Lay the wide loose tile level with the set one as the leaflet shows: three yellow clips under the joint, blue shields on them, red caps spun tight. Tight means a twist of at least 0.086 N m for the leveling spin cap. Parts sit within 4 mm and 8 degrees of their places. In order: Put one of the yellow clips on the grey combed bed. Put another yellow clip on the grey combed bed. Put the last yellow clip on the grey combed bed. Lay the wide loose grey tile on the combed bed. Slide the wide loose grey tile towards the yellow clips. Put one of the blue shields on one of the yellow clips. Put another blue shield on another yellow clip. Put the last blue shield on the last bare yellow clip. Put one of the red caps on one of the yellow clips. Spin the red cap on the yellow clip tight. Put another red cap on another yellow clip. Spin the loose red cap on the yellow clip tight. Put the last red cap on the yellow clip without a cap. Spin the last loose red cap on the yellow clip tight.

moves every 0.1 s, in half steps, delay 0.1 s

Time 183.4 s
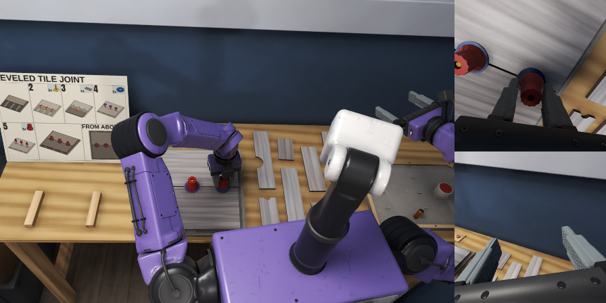C551 R622664428467529590589479540094e675707331 L513749417500600500593500537037e467641370

L500500500500348500500
L500500500500348500500e539478494
L500500500500348500500
L500498500500348500500
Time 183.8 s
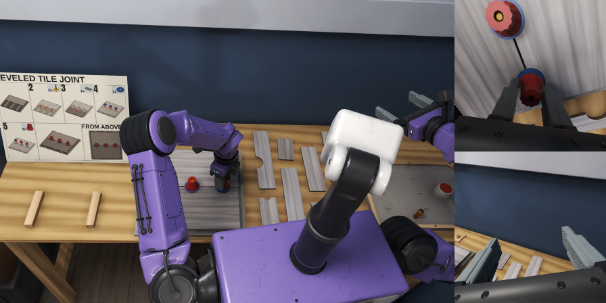C551 R622664428467529590589479540094e675707331 L513749417500600500538500593037e472638369

L500500500500348500500
L500498500500352500494e549478492
L498500499499386502500
L499498502500432500487
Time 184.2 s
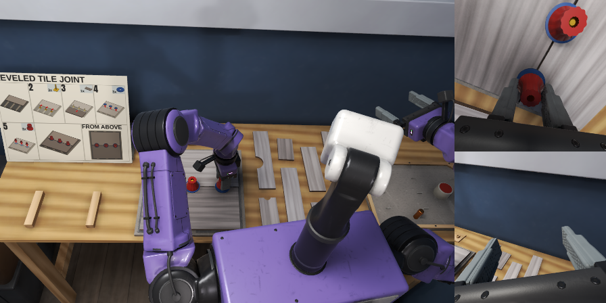C551 R622664428467529590589479540094e675707331 L513749417500600500459500591037e478635368

L500500500500472500500
L498500499500498500500
L498500499500538500500
L498500499500584500495
